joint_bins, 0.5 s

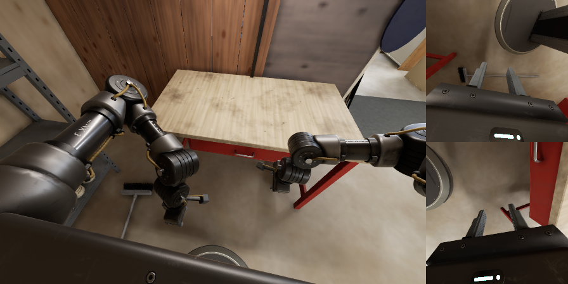R joints 79 27 -109 114 -71 -36 85, 475 -179 828, 31 0 -95, 95 1 31, 50. L joints 84 13 -122 139 -70 -26 123, 269 155 839, -6 0 -100, -100 -1 6, 44. Torso joints 766. Base. Camera 126 14 1457, 63 12 -77, 18 -98 0

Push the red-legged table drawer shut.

done
